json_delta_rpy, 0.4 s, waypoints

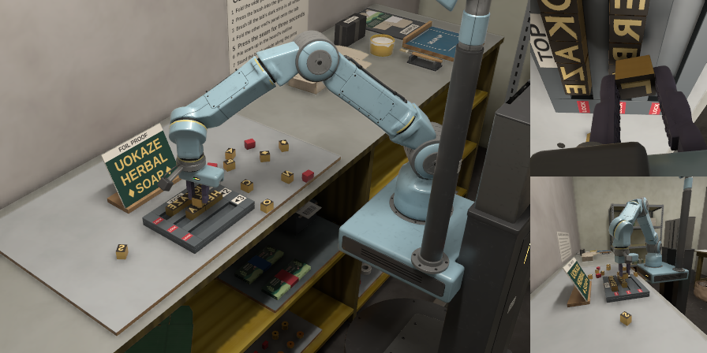R 460 446 88, 0 0 -100, -97 -26 0, 26. Camera -496 1366 1064, 51 -64 -57, -78 -62 0

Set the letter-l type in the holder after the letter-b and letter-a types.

{"arm": {"position": {"x": 7.2, "y": 37.3, "z": -6.5}, "rotation": {"roll": 0.4, "pitch": 0.2, "yaw": -14.4}, "grip": 0.01}}
